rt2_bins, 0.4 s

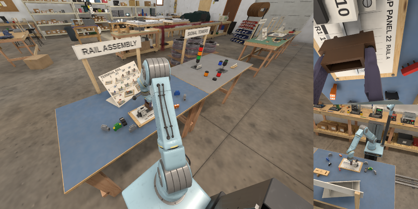R 564 -203 957, 0 -1 -100, 100 9 0, 49. Base. Camera 5 133 1523, 58 -46 -67, -62 -78 0

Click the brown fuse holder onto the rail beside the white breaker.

0 129 144 119 127 128 113 117 128 128 128
